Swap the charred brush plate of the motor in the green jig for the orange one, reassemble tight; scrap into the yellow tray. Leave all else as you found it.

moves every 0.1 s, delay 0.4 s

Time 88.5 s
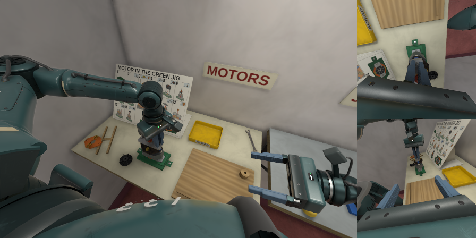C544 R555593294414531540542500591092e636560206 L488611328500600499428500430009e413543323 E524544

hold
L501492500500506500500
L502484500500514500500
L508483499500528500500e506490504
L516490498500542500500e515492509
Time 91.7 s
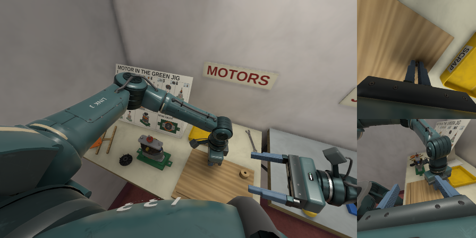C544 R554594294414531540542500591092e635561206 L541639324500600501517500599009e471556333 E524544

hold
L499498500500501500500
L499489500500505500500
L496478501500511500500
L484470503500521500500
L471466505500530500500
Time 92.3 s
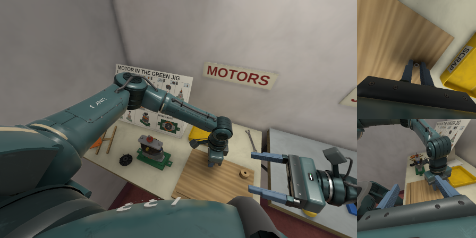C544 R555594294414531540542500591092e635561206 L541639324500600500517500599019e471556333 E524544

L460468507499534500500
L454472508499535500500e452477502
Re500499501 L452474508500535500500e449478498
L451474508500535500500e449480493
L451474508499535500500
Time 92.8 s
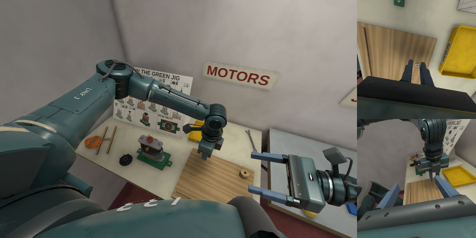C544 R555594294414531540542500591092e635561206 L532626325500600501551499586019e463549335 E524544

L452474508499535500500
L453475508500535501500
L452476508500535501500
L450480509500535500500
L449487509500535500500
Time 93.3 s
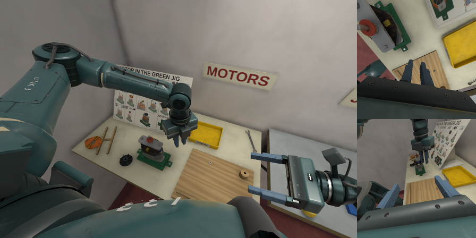C544 R555594294414531540542500591092e635561206 L505612330501600500593499538019e435538332 E524544

L453497508500534500500
L461507507500532500500
L476516504500526501500
L490520502500518501500
L497514500500509500500
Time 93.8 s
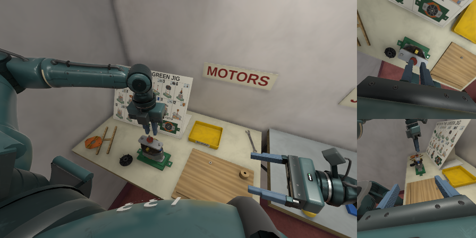C544 R555594294414531540542500591092e636561206 L479602335501600501597499474019e407537318 E524544

L500505500500503500500
hold
hold
L500504501500495500500
L500507501500490500500
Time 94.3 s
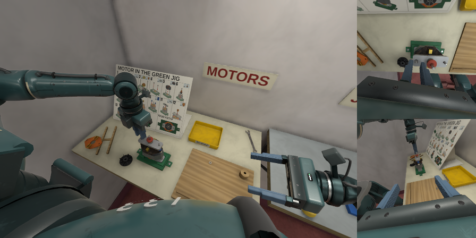C544 R554594294414531540542500591092e635561206 L469609336501600500582500443019e399541311 E524544

L500509500500488500500
L500509500500489500481
L499506500500493500500
hold
hold
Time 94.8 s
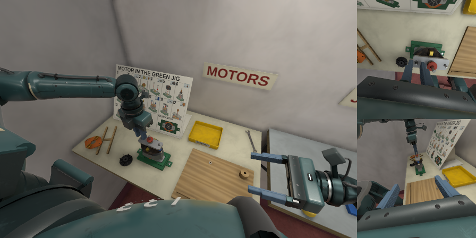C544 R555594294414531540542500591092e635561206 L470611336500600500587500451019e399541311 E524544

L500500500500496500500
L500500500500477500500e502496500
L500500500500455500500
L500500500500444501500
L500500500500443501500
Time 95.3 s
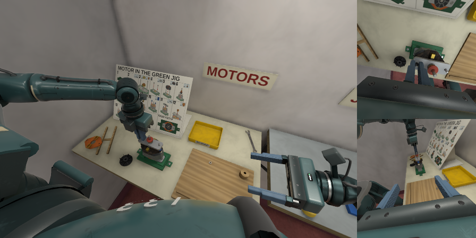C544 R554594294414531540542500591092e635561206 L469613336500600500591500459009e399542312 E524544

L500500500500443501500
L500500500500442501500
L500500500500442501500e501498501
L500500500500443501500
L500500500500443501500
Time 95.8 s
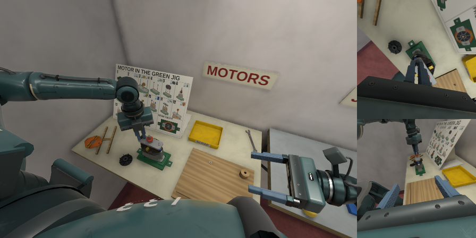C544 R555594294414531540542500591092e635561206 L469612336500600500590500543009e400541312 E524544

L500500500500443501500
L500500500500443500500e500498499
L500500500500442500500
L500500500500443501500
L500500500500442501500
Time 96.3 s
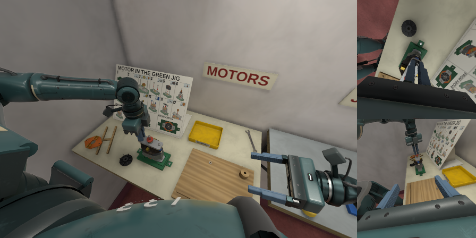C544 R554594294414531540542500591092e635561206 L469612336500600501505499600009e400541312 E524544

L500500500500442500500
L500500500500443500500e501500500
L500500500500443500500
L500500500500443501500
L500500500500442501500
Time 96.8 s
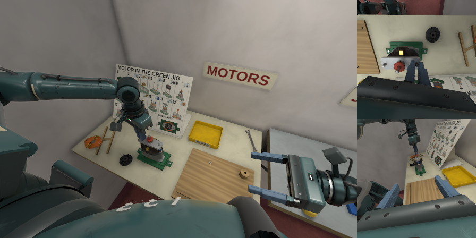C544 R554594294414531540542500591092e635561206 L469612336499600500415500552009e400541312 E524544

L500500500500442501500e501498499
L500500500500442500500
L500500500500443501500
L500500500500443501500
L500500500500446501500
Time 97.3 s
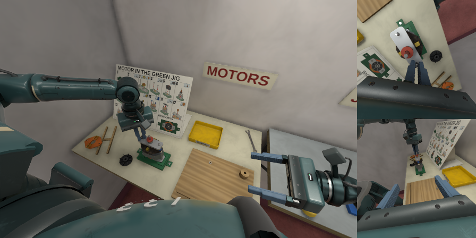C544 R554594294414531540542500591092e635561206 L469612336500600500414500449009e400542312 E524544

L500500500500466500500e501498499
hold
hold
hold
L500500500500500500510
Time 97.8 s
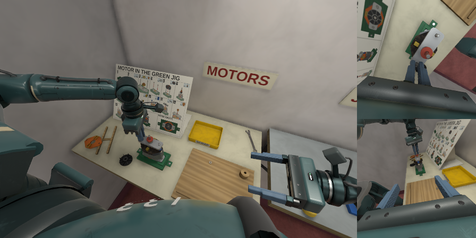C544 R554594294414531540542500591092e635561206 L469612336500600500497500400009e399543311 E524544

L500500500500500500508
hold
hold
L500500500500504500500
L500500500500524500500
L500500500500546500500
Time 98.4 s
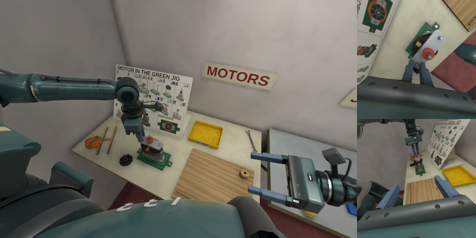C544 R554594294414531540542500591092e635561206 L469612336501600500501500400017e399542311 E524544

L500500500500556500500
Re500501500 L500500500500558499500e501498501
L500500500500559499500
L500499500500558500500
L500500500500558500500
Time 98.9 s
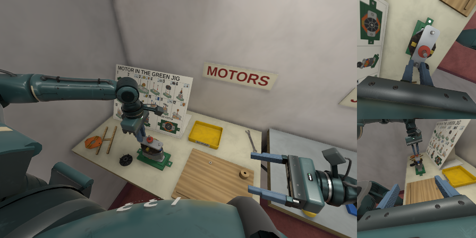C544 R554594294414531540542500591092e635561206 L469612336500600500466500406017e399542312 E524544

L500500500500558500500
L500500500500558500500e501497500
L500500500499559499500
L500500500499559499500
L499501500500558500500
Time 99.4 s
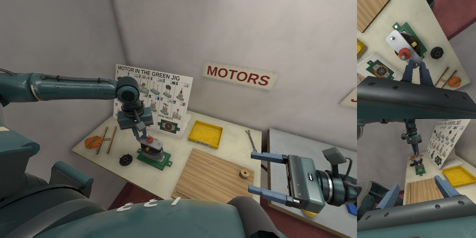C544 R554594294414531540542500591092e635561206 L469612336500600500401500486017e400542312 E524544

L500500500501559500500e501498500
L500500500500559500500
L500500501500559499500
L500500500500558499500
L500500500500558500500e502498501
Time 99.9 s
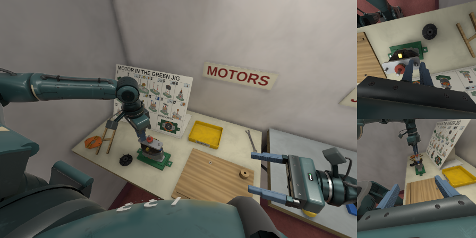C544 R555594294414531540542500591092e635561206 L469612336500600500442500581017e400542312 E524544

L500500500500558500500
L500500500500559499500
L500500500500558499500
L500500500500559500500e501497500
L500500500500559500500
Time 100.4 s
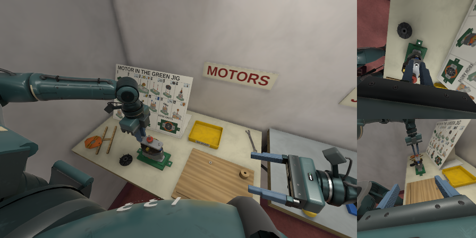C544 R555594294414531540542500591092e636561206 L469612336500600500545500589017e400541312 E524544

L501499500500559499500
L500500500500554499483
L500500500500534500500
L500500500500512500500
L500500500500502500500
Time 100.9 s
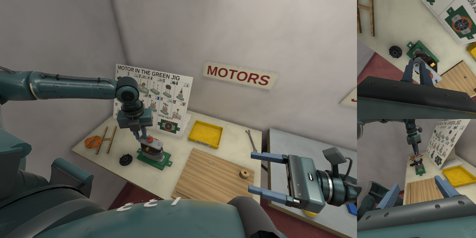C544 R554594294414531540542500591092e635561206 L469612337500600500600500500017e400540312 E524544

L500500500500496500500
L500500500500476500500e502498501
L500500500500454500500
L500500500500443501500
L500500500500441501500
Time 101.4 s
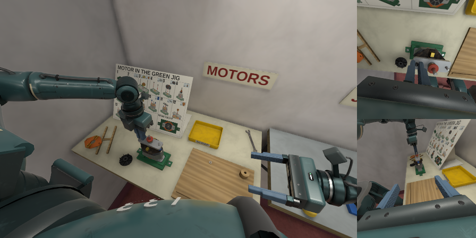C544 R554594294414531540542500591092e635561206 L469612336500600500587500451009e400541312 E524544

L500500500500442501500e500499500
L500500500500442501500
L500500500500442501500
L500500500500442501500
L500500500500442501500e500498500
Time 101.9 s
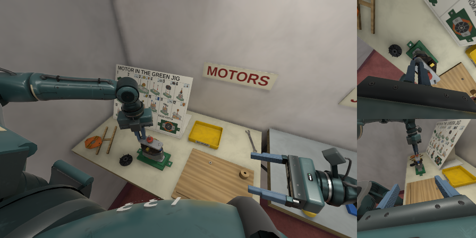C544 R554594294414531540542500591092e635561206 L469612336500600500596500527009e400542312 E524544

L500500500500442501500
L500500500500442501500
L500500500500441501500
L500500500500441500500e501500500
L500500500500442500500
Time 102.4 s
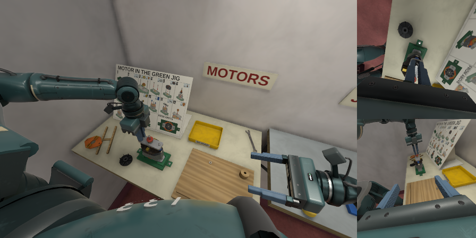C544 R554594294414531540542500591092e635561206 L469612336500600500521500598009e400541312 E524544

L500500500500441500500
L500500500500441501500e501498500
L500500500500442501500
L500500500500442501500
L500500500500442501500
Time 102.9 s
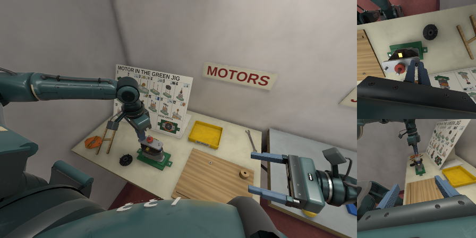C544 R555594294414531540542500591092e635561206 L469612336500600500423500564009e400542312 E524544

L500500500500441501500
L500500500500441501500e499499499
L500500500500442501500
L500500500500441501500
L500500500500445501500
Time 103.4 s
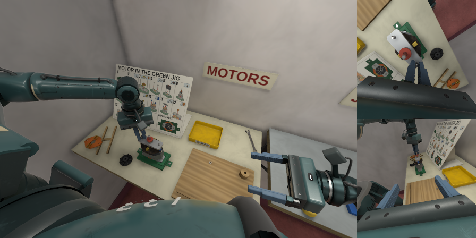C544 R554594294414531540542500591092e635561206 L469612336500600499408500462009e400542312 E524544

L500500500500466500500
L500500500500488500500
hold
hold
L500500500500500500510
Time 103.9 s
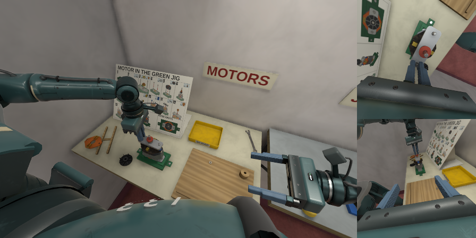C544 R555594294414531540542500591092e635561206 L469612336500600500490500400009e399542311 E524544

L500500500500500500508
hold
hold
L500500500500504500500
L500500500500524500500e502497501
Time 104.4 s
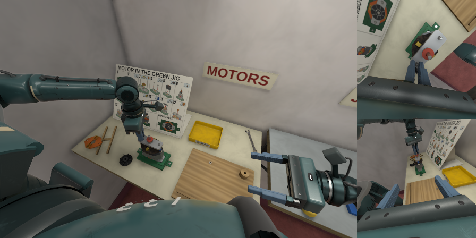C544 R554594294414531540542500591092e635561206 L469612336501600500501500400010e399543311 E524544

L500500500500546500500
L500500500500556500500
L500500500500558500500
Re501500500 L500500500500559499500e501497501
L500500500500558499500
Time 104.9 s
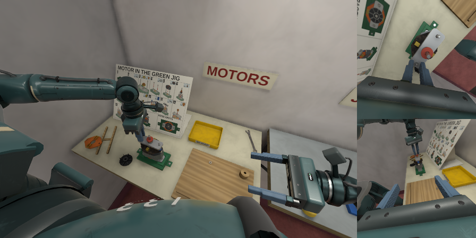C544 R554594294414531540542500591092e635561206 L469612336501600500494500400017e399542311 E524544

L500499500500558500500
L500500500499558500500
L500501500499558500500
L500500500500559499500e500497499
L500500500500559499500
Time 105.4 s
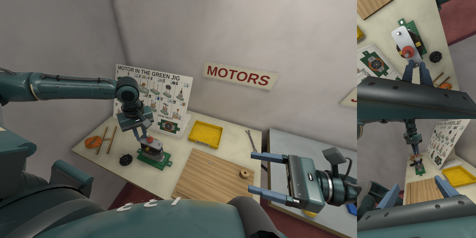C544 R555594294414531540542500591092e636560206 L469612336500600500406500465017e400541312 E524544

L500499501500558500500
L500500500500558500500
L500500500500558499500
L499500500500558499500e500499499
L500500500500559500500
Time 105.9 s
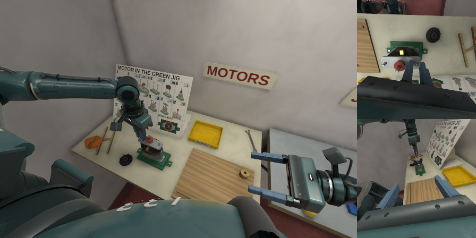C544 R555594294414531540542500591092e636560206 L469612336500600500426500567017e400541312 E524544

L500500500500558500500
L500501500500558499500e500499499
L500500500500558499500
L500500500500559499500
L500500500500559500500
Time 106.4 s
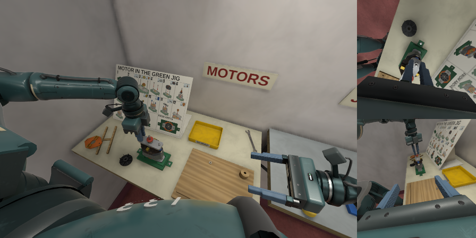C544 R555594294414531540542500591092e636561206 L469612337500600500525500597017e400541312 E524544

L500500500500558500500e500498500
L500500500500558499500
L500500500500554499483
L500500500500534500500
L500500500500512500500
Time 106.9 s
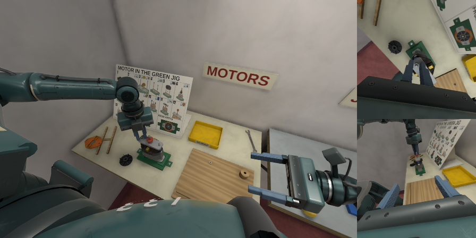C544 R554594294414531540542500591092e636561206 L469612337500600500594500533017e400541312 E524544

L500500500500502500500
L500500500500496500500
L500500500500476500500
L500500500500454500500e501498500
Re499504499 L500500500500444500500
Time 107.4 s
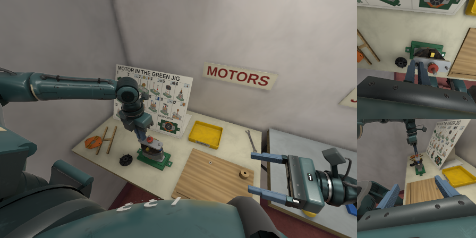C544 R554594294414531540542500591092e635561206 L469612336500600500587500451009e400541312 E524544

L500500500500442501500
L500500500500441501500e502500501
L500500500500442501500
L500500500500441501500
L500500500500442501500
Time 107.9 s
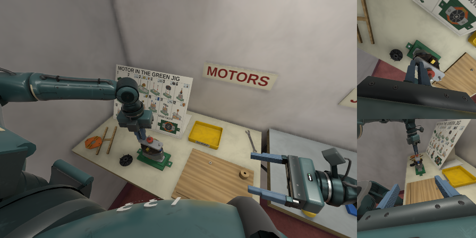C544 R555594294414531540542500591092e635561206 L469612336501600500600499505009e399541312 E524544

L500500500500442501500e502497501
L500500500500441501500
L500500500500441501500
L500500500500442500500
L500500500500442500500
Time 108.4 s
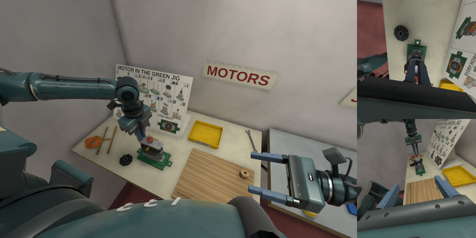C544 R554594294414531540542500591092e635561206 L469612336500600500542500591009e400541312 E524544

L500500500500442501500
L500500500500442501500e500498500
L500500500500441500500
L500500500500441500500
L500500500500442501500
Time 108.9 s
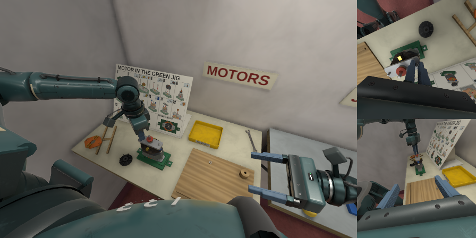C544 R554594294414531540542500591092e635561206 L469612336500600500438500579009e400541312 E524544

L500500500500442501500e501497500
L500500500500442501500
L500500500500442501500
L500500500500442501500
L500500500500442501500
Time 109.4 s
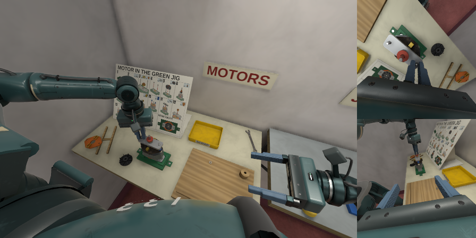C544 R555594294414531540542500591092e635561206 L469612336500600500402500482009e400542312 E524544

L500500500500446501500
L500500500500466500500
L500500500500487500500
hold
hold
